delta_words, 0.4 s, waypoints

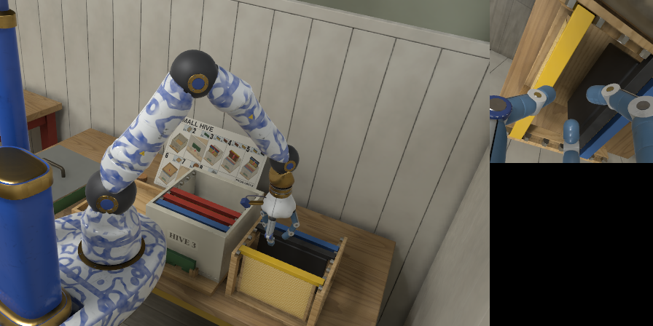R 190 749 944, 9 99 5, 42 -9 91, 38, tips 0 -27 147, 23 13 147, -24 14 147. Base. Camera 1714, 7 49 87, 99 -14 0

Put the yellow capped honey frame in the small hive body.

R right 31 down 28 near 30 tipnear 3 tipleft 5 close 1t500499500i501501500m500500500 B500500500
